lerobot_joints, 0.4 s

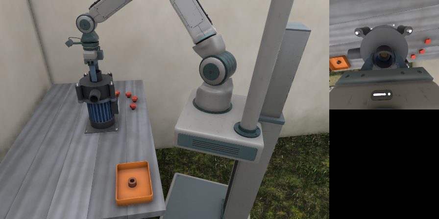R joints 20 34 34 97 -22 56 -1, 584 40 1020, 0 0 -100, 38 -93 0, 56. Torso joints 561. Base. Camera 33 814 1401, 24 -82 -52, -96 -29 2
{"j1.pos": 20.2, "j2.pos": 34.0, "j3.pos": 34.0, "j4.pos": 96.6, "j5.pos": -21.9, "j6.pos": 56.3, "j7.pos": -0.6, "grip.pos": 51, "t1.pos": 561.2, "forward.pos": 0.0, "left.pos": 0.0, "turn_left.pos": 0.0}

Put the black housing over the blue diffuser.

{"j1.pos": 20.2, "j2.pos": 34.0, "j3.pos": 34.0, "j4.pos": 96.5, "j5.pos": -21.9, "j6.pos": 56.4, "j7.pos": -0.6, "grip.pos": 69, "t1.pos": 561.2, "forward.pos": 0.0, "left.pos": 0.0, "turn_left.pos": 0.0}
